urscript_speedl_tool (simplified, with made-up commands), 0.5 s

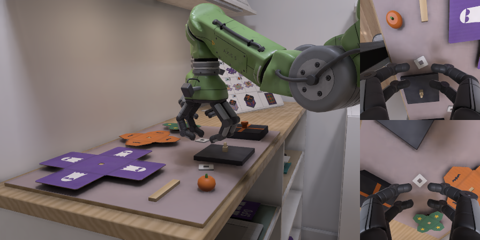R 62 182 1000, 0 100 3, -99 1 -16, 28, tips 19 -22 131, 18 22 131, -18 22 131, -18 -21 131. L 57 188 743, 0 100 0, -82 0 57, 38, tips 18 27 131, 18 -27 131, -18 -27 131, -18 27 131. Base. Camera 1124, 0 18 98, 100 2 0

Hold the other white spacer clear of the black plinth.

right: speedl(in_tool([0.000, -0.001, -0.003, 0.00, 0.00, 0.00]), a=5)
right: rq_move(186)
right: set_thumb([0.000, -0.010, 0.000])
right: set_index([0.000, 0.010, -0.001])
right: set_middle([0.000, 0.009, 0.000])
right: set_ring([0.000, -0.012, -0.001])
left: speedl(in_tool([0.000, 0.000, 0.008, 0.00, 0.00, 0.00]), a=5)
left: rq_move(177)
left: set_thumb([0.000, 0.000, 0.000])
left: set_index([0.000, 0.000, 0.000])
left: set_middle([0.000, 0.000, 0.000])
left: set_ring([0.000, 0.000, 0.000])
set_base([0.000, 0.000, 0.000])
